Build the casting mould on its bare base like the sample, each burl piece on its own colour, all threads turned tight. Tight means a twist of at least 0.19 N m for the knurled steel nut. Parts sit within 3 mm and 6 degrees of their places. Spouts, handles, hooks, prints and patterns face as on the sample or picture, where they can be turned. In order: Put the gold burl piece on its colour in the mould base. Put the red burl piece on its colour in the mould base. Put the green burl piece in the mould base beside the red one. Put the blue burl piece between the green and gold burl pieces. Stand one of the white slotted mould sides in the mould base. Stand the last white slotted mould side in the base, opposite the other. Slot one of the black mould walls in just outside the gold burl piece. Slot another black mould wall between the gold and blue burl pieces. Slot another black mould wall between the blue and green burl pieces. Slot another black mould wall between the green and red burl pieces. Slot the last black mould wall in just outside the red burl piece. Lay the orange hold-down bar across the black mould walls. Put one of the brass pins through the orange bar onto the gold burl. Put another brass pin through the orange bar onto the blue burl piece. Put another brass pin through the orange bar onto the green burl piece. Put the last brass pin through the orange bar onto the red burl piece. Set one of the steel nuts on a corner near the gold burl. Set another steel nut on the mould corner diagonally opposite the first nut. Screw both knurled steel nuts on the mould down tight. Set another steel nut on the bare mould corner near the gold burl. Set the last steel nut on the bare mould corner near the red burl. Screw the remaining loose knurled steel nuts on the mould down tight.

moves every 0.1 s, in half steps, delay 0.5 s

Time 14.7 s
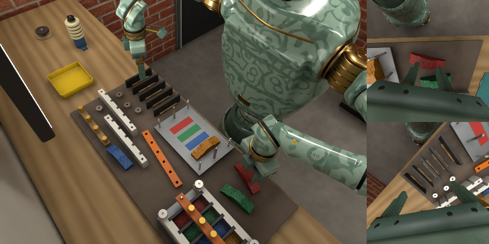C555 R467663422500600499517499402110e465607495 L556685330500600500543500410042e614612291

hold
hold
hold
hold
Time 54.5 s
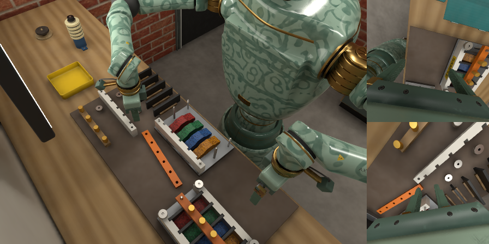C555 R464677379501600498489502599033e457622453 L561664311500600500423500436110e630613293

R476502516500538500500
R488500508502520501500
R496498505
hold
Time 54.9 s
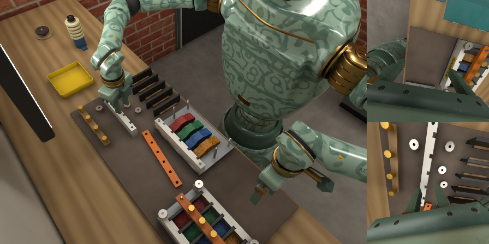C555 R451679388500600499553501585033e457625461 L561664311500600500423500436110e630613293

hold
hold
R500508500500500500503
R500518500
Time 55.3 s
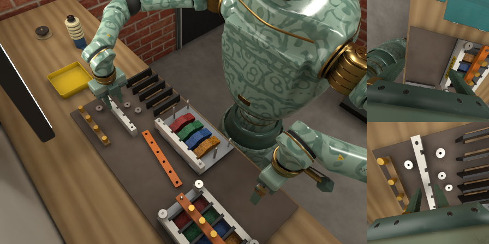C555 R445680392500600499577500564033e457627464 L561664311500600500423500436110e630613293

R502528501
R502532501
R500528500499500502500
R500522500
hold
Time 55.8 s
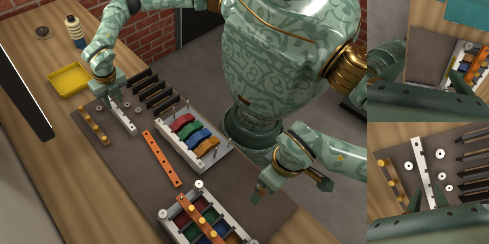C555 R445680392500600499577501564036e457627464 L561664311500600500423500436110e630613293

hold
hold
R502500501500500500477
hold
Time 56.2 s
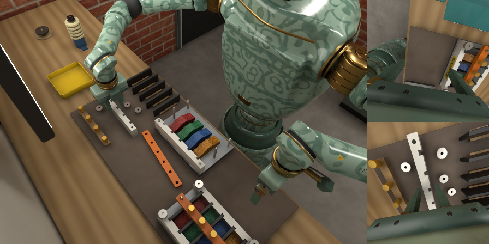C555 R445686392500600499577501564036e458630464 L561664311500600500423500436110e630613293

hold
hold
R502494501
R502484501
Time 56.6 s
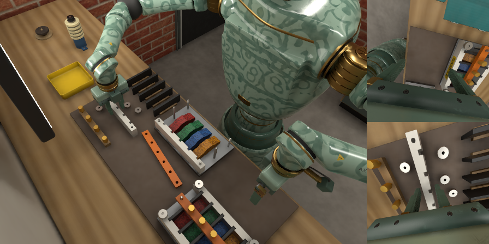C555 R445688392500600499577501564036e458631464 L561664311500600500423500436110e630613293

R500464500
R501444498
R506430500500494500500
R514424499500486500500
R528436495500470500500
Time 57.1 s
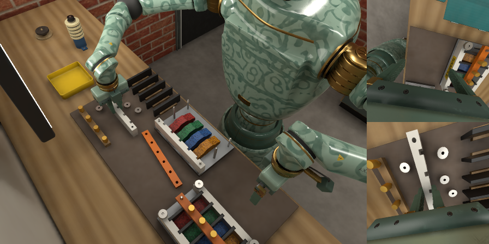C555 R445687392500600499577501564020e458631464 L561664311500600500423500436110e630613293

R545460491500450500500
R557480488500438500500
R562488489501434498500
R562490489501434498500
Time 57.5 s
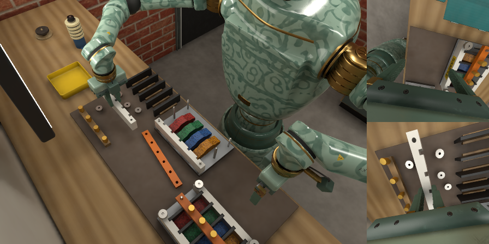C555 R446675392500600499575501566020e457626465 L561664311500600500423500436110e630613293

R560490488500434500500
R560490488500434500500
R560490488500434500500
R562488489500434500500
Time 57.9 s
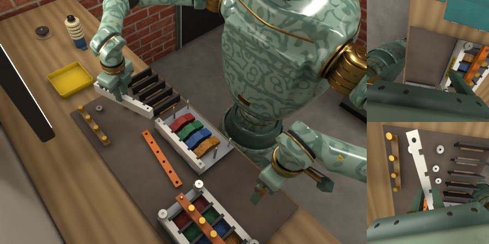C555 R456668390499600499546501589020e457620464 L561664311500600500423500436110e630613293

R562488489500434500500
R560488488501434498500
R559490490501434498500
R559490490498434499500
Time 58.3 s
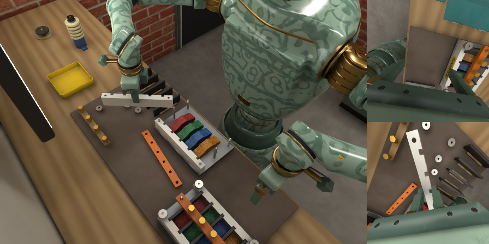C555 R468666387499600499497501600020e457617460 L561664311500600500423500436110e630613293

R562490489498434499500
R562490489500434500500
R560488488500434500500
R560488488500434500500
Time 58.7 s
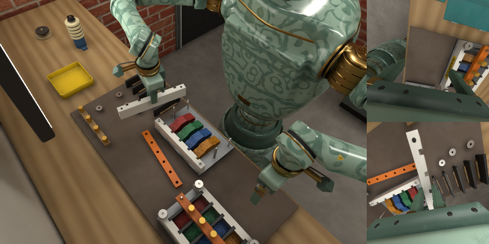C555 R481664385500600500450500586020e457614454 L561664311500600500423500436110e630613293

R560490488500436500500
R560490488500436500500
R560488488500434497500
R559488490500434497500e518490457
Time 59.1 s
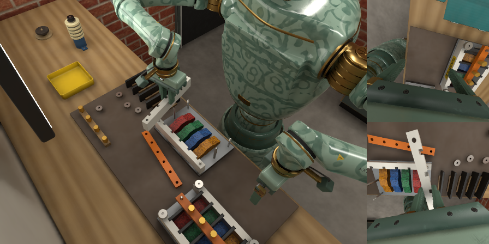C555 R494662383499600499414500552020e458611447 L561664311500600500423500436110e630613293

R559488490500434500500e520488454
R562492489500434500500e523488451
R560494488500434500500
R550508490500444500500
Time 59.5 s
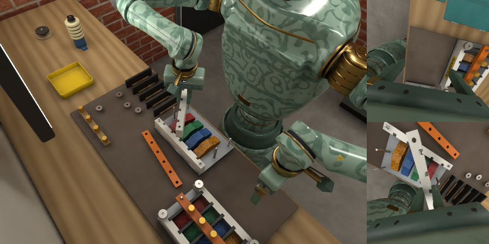C555 R507661380499600499400500505020e461607438 L561664311500600500423500436110e630613293

R534532494498462499500
R520544498498480499500
R507538501500492500500
R503524500500498500500
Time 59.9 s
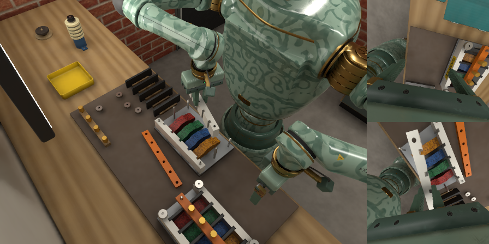C555 R520659378500600499410500457020e465605428 L561664311500600500423500436110e630613293

R502514501
hold
R499500502
hold
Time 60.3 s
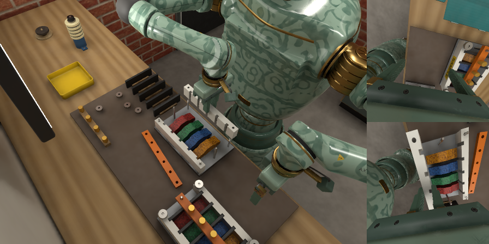C555 R526666376500600499423499436020e469606421 L561664311500600500423500436110e630613293

hold
hold
R502504501
R503508503
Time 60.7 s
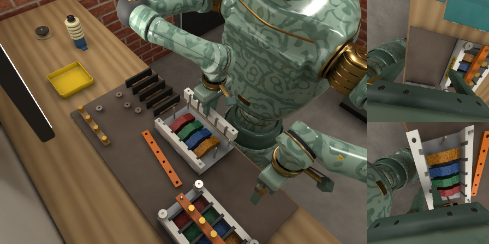C555 R526669376500600499423500436020e469609421 L561664311500600500423500436110e630613293

R503512503
R502514501499500502500
R502514501497500503500
R503512503497500503500
R503510503
R502508501499500502500
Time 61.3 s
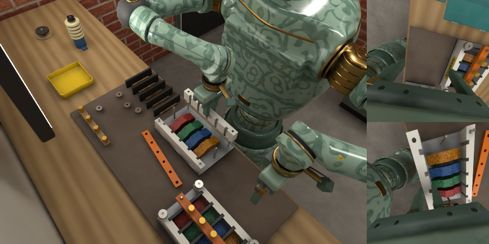C555 R527670376500600499423499436020e468609421 L561664311500600500423500436110e630613293

R502506501500500500500
R500502503
R502504501
hold
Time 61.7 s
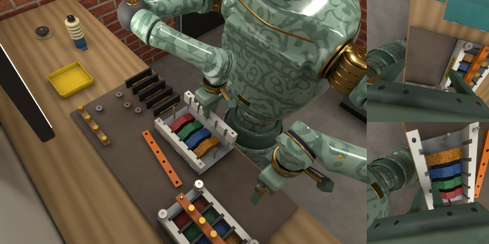C555 R527673376498600498424497436020e469611420 L561664311500600500423500436110e630613293

R502508501
R500510500
hold
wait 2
R500504500
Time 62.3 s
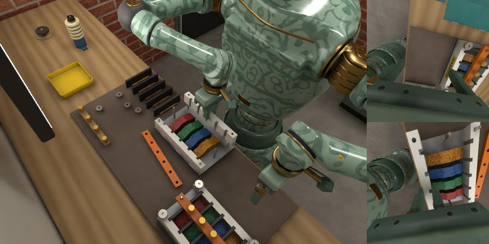C555 R527674377498600497424497436020e469611420 L561664311500600500423500436110e630613293

R501498498
hold
R501500498
R500500500
R500502500
R499502502
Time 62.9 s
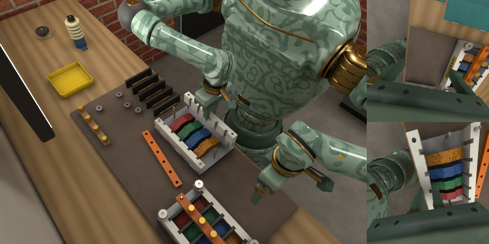C555 R527674376498600497424497436020e469611420 L561664311500600500423500436110e630613293

hold
hold
hold
R500504500
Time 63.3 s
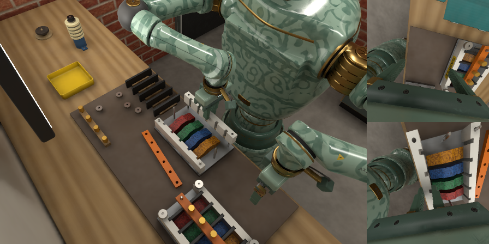C555 R527674376498600498424497436020e469611420 L561664311500600500423500436110e630613293

R501504498
R500508500
R500510500
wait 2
R502504501
R503498500
hold
R503500500
hold
R502502501
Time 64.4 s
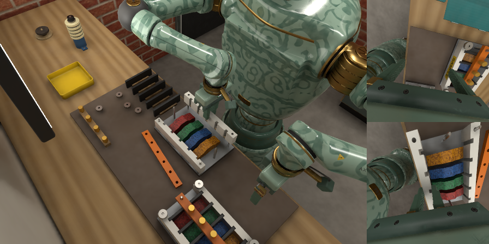C555 R527674376498600497424497436020e469611420 L561664311500600500423500436110e630613293

R500502503
R499502504
R500502503
R502502501
R503500500
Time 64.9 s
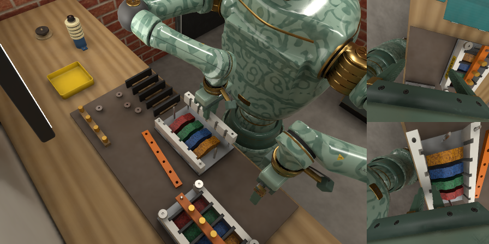C555 R527674377498600497424497436020e469611420 L561664311500600500423500436110e630613293

R504500498
R503502500
R502504501
R502504501
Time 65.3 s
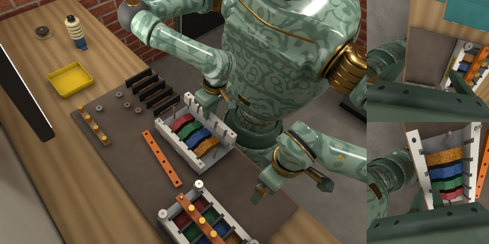C555 R527674377498600497424497436020e469611420 L561664311500600500423500436110e630613293

hold
hold
hold
R500508500503500497500
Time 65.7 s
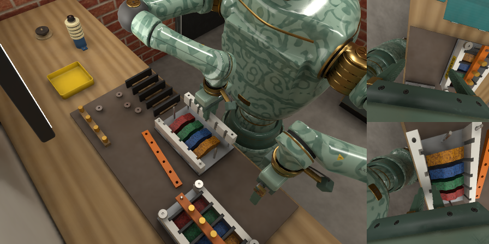C555 R527675377498600498424497436020e469612419 L561664311500600500423500436110e630613293

R498520499504500495500
R498530499
R500534500
R502528501
R502518501
R500508500
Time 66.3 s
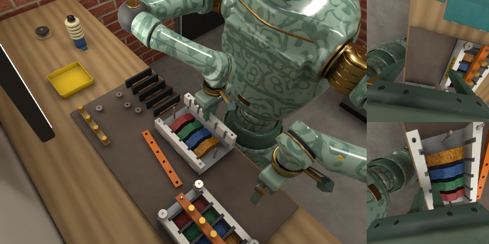C555 R527676376499600498424498436020e469613420 L561664311500600500423500436110e630613293

hold
hold
R500502500500500500512
hold
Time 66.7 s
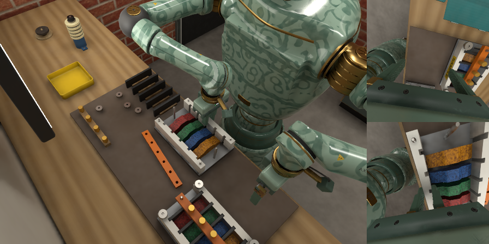C555 R527683376500600499423500436020e469617420 L561664311500600500423500436110e630613293

hold
hold
R500494503
R502486501
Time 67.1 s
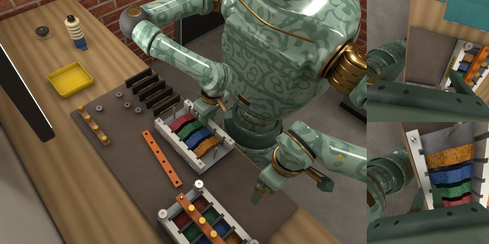C555 R527684376500600499424500436022e469618420 L561664311500600500423500436110e630613293

R497470503500504500500
R494452508500510500500
R481452523500530500500
R462468541500560500500
R449488554500580500500
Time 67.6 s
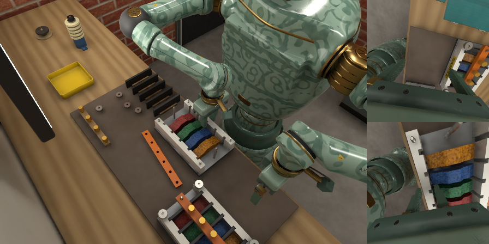C555 R527684376500600499424500436032e469618420 L561664311500600500423500436110e630613293

R447498560500586500500e464526582
R447502560500586500500
R444504560503586500500
R445502558503586500500
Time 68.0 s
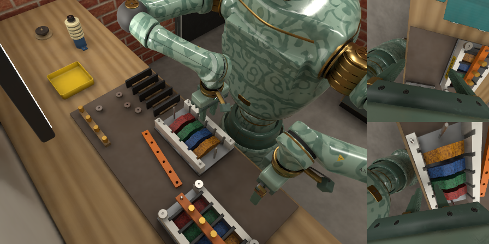C555 R525676378500600499417499444032e467613423 L561664311500600500423500436110e630613293

R445502558502586501500
R452506554500578500500
R460514544500564500500
R471520531502546501500
